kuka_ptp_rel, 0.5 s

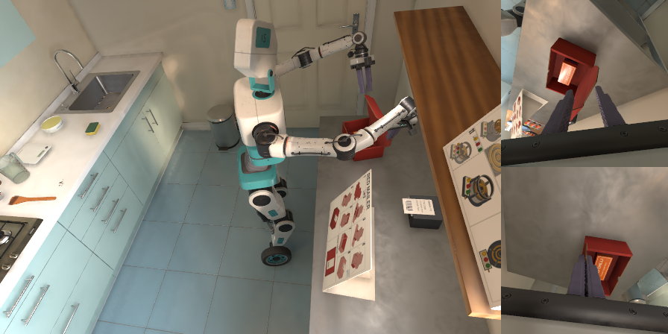R joints 91 23 -77 49 100 -92 -63, 617 -145 175, 0 34 -94, -100 -1 0, 2. L joints 84 32 -58 59 100 -95 -29, 599 164 228, 4 -56 -83, 85 46 -27, 44. Torso joints 389. Base. Camera 66 -1202 1279, -8 67 -73, 98 -7 -17

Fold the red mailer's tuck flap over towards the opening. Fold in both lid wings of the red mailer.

R: PTP_REL {A1 -0.47, A2 0.17, A3 -0.09, A4 0.34, A5 -0.12, A6 0.47, A7 -0.01}
R: GRIP(0.0)
L: PTP_REL {A1 1.09, A2 -7.51, A3 -7.51, A4 -5.22, A5 -8.55, A6 0.04, A7 -28.41}
L: GRIP(4.4)
SET_torso({t1 4.9})
